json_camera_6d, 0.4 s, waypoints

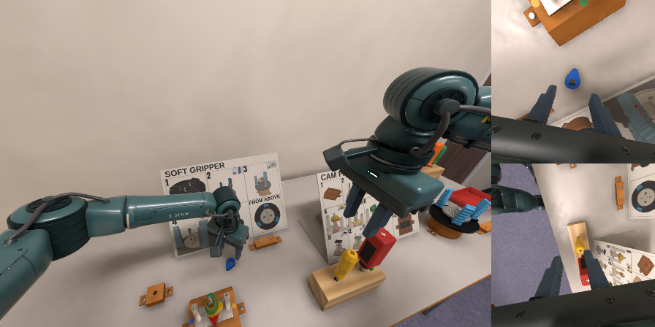R 204 101 316, 0 85 53, -30 -51 81, 34. L -50 270 549, 0 84 54, -90 -24 37, 51. Base. Head -8 32. Camera 591, 0 -85 -53
{"right": {"position": [0.204, 0.101, 0.316], "rotation": [-0.955, 0.155, -0.252, -0.296, -0.512, 0.806], "gripper": 0.034}, "left": {"position": [-0.050, 0.270, 0.549], "rotation": [-0.438, 0.483, -0.758, -0.899, -0.236, 0.369], "gripper": 0.051}, "base": [0.000, 0.000, 0.000], "head": [-0.139, 0.557]}

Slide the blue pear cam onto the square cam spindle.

{"right": {"position": [0.204, 0.101, 0.316], "rotation": [-0.955, 0.154, -0.252, -0.296, -0.512, 0.807], "gripper": 0.034}, "left": {"position": [-0.049, 0.318, 0.578], "rotation": [-0.439, 0.484, -0.757, -0.898, -0.237, 0.370], "gripper": 0.051}, "base": [0.000, 0.000, 0.000], "head": [-0.139, 0.560]}
